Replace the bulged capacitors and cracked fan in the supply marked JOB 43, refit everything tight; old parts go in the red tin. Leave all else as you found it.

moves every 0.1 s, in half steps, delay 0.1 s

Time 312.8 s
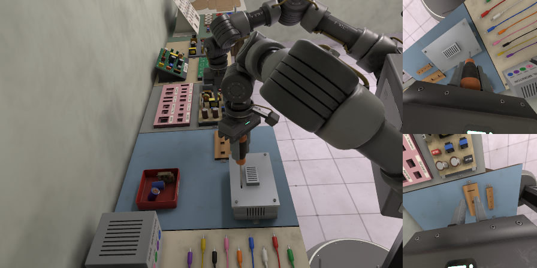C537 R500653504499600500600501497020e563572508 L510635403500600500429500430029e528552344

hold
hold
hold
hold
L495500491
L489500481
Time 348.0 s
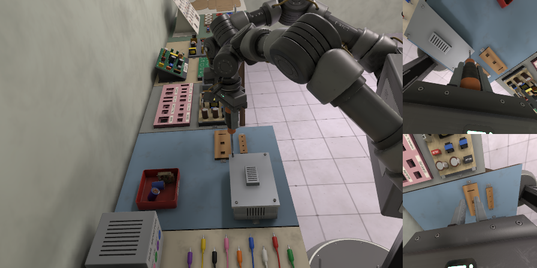C537 R500652504499600500600501497020e563572508 L507641446500600500472500596029e539558388

L500504500502626499500e498500497
L500504500502624499500e498500497
L500504500500624500500e498502497
L500504500500626500500e498500497
L500504500502624499500e496500498
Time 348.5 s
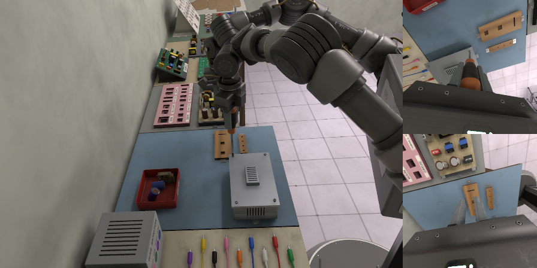C537 R500652504499600500600501497020e563572508 L507641446500600500573500568029e539558388

L500504500502626499500e495502496
L500504500502624499500e496502498
L500504500500626500500e496502498
L500504500500626500500e496502498
L500504500500624500500e496502498
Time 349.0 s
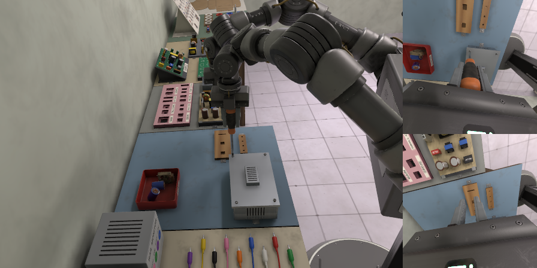C537 R500652504499600500600501497020e563572508 L507641446500600500593500464029e539557388

L499504498502626499500e499500498
L499504498502626499500
L500504500500618500500e510490501
L500504500500574500500
L500504500500530500500
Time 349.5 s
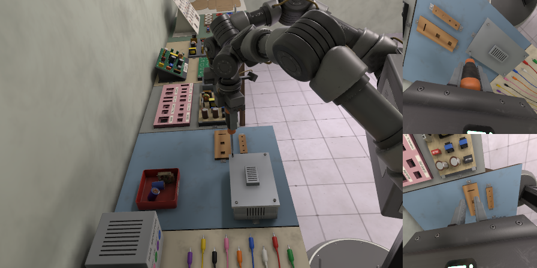C537 R500652504499600500600501497020e563572508 L506641446500600500523500403029e541556388

L500504500500508500500
hold
hold
L500498500
L500492500500492500500
L500490500500452500500
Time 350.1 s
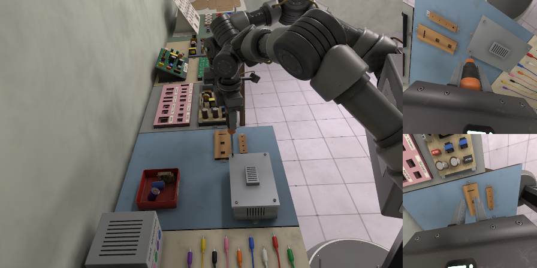C537 R500653504499600500600501497020e563572508 L507641446500600500520500402029e541555388

L500494500500410500500
L500498500500388500500
L500500500500382500500
L500500500500382500500
L502500499500382500500
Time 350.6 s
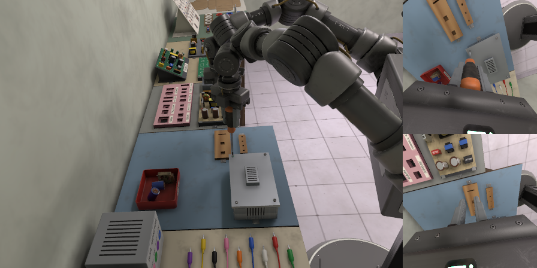C537 R500652504499600500600501497020e563572508 L506640446500600500587500452029e537560388

L502500499500380500500
L502500499500382500500e489514502
L500500500500380500500e498504501
L500500500500380500500e500502500
L502498499500382500500e500502500
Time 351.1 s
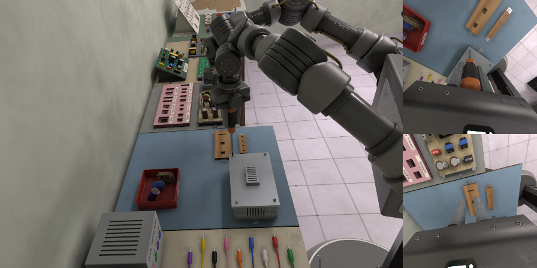C537 R500653504499600500600501497020e563572508 L506640446500600500584500554029e534563388

L500498500500382500500e500500500
L500500500500382500500e500500500
L500500500500378500500e500500500
L500500500500380500500e500500500
L500498500500380500500e501498502
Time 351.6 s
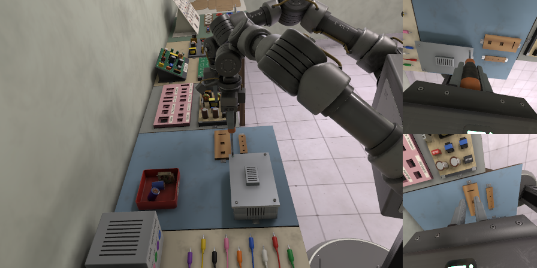C537 R500653504499600500600501497020e563572508 L506640446500600500492500600029e534564388

L500500500500382500500e503498501
L500500500500380500500e503500501
L500500500500380500500e501500502
L500498500500380500500e500500500
L502500499500380500500e500500500
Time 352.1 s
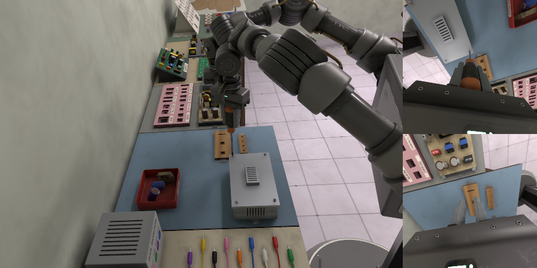C537 R500652504499600500600501497020e563572508 L506640446500600500409500541029e534563388

L502500499500386500500e500500500
L500504500500428500500
L500510500500480500500
L500510500500542500500
L500506500500586500500
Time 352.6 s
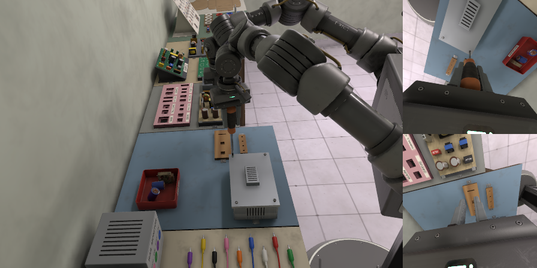C537 R500652504499600500600501497020e563572508 L506641446500600500402500482029e534564388

L500506500500610500500
L500506500500614500500
L500506500500616500500
L500506500500616500500
L501506502500616500500
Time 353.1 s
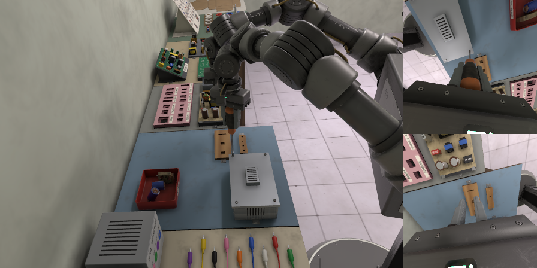C537 R500652504499600500600501497020e563572508 L506641446500600500429500570029e538559388

L501506502500618500500e507494500
L501506502500616500500e500500500
L500506500500616500500e496502498
L500506500502614499500e495502496
L499506498502616499500e497502495
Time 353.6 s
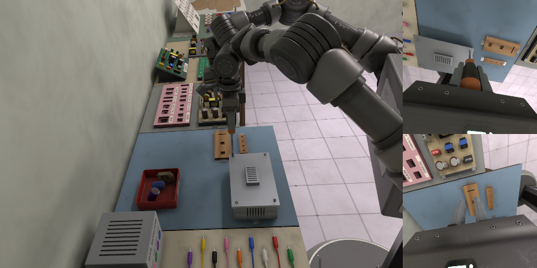C537 R500652504499600500600501497020e563572508 L507641446500600500524500597029e539558388

L500506500500618500500e498502497
L500506500500614500500e499500498
L500506500500616500500e496502498
L500506500502616499500e495502496
L500506500502618499500e494504497
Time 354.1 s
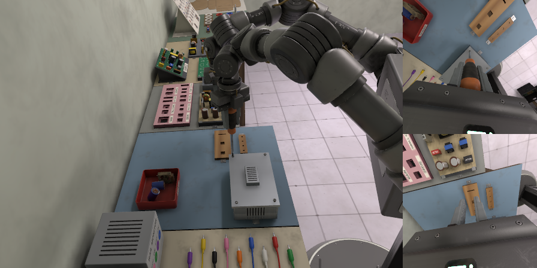C537 R500652504499600500600501497020e563572508 L507641446500600500595500530029e539557388

L500506500500616500500e496502498
L500506500500616500500e497502499
L500506500500616500500e499502498
L500506500500614500500e497504499
L498506501500614500500
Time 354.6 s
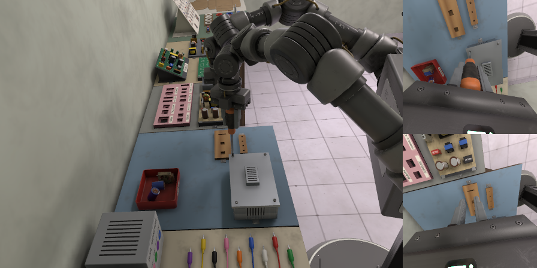C537 R500652504499600500600501497020e563572508 L507641446500600500575500433029e539558388

L497506499499614498500
L500506500500610500500
L500506500500570500500
L500506500500528500500
hold
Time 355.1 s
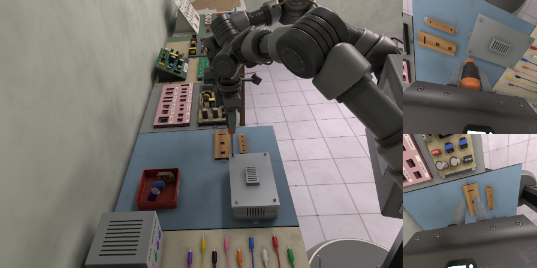C537 R500652504499600500600501497020e563572508 L506641446500600500504500400029e542555388

hold
L500498500
L500492500500494500500
L500490500500454500500
L502494499500408500500
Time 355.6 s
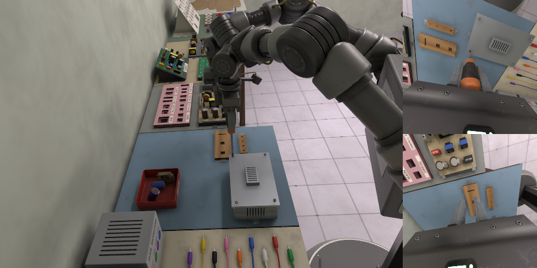C537 R500653504499600500600501497020e563572508 L506640446500600500516500401029e542555388

L502498499500386500500
L500500500500382500500
L500500500500382500500
L502500499500382500500
L500500500500380500500
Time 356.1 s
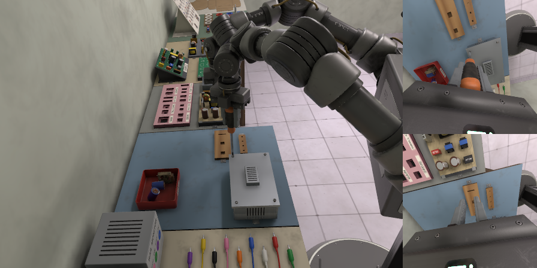C537 R500653504499600500600501497020e563572508 L506640446500600500594500465029e537560387

L500500500499382498500
L500500500499382498500
L503500501500380500500e494508501
L502500499498382501500e500500500
L502498499500382500500e501496502
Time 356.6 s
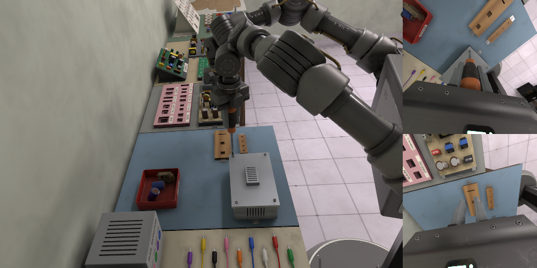C537 R500653504499600500600501497020e563572508 L507640446500600500575500567029e534564388

L500500500500382500500e502498499
L500500500500380500500e503498501
L500500500500380500500e501500502
L500498500500380500500e500500500
L500498500500382500500e501500502
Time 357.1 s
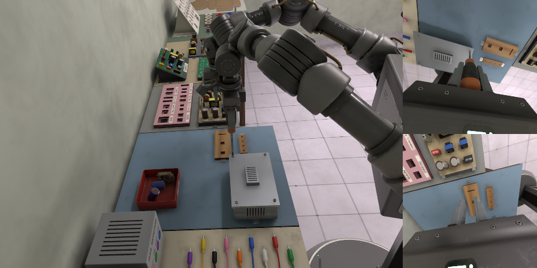C537 R500653504499600500600501497020e563572508 L506640446500600500477500597029e534564388

L500500500500382500500e501498502
L500500500500380500500e501498502
L500500500500382500500e501498502
L500500500500382500500e501500502
L500500500500388500500e498504501
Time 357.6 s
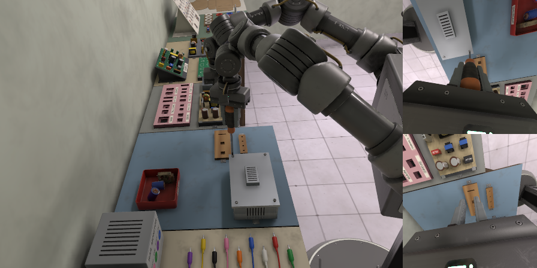C537 R500653504499600500600501497020e563572508 L506640446500600500404500526029e534563388

L502506499500428500500
L502510499500480500500
L500508500500540500500
L500506500500586500500
L500506500500610500500
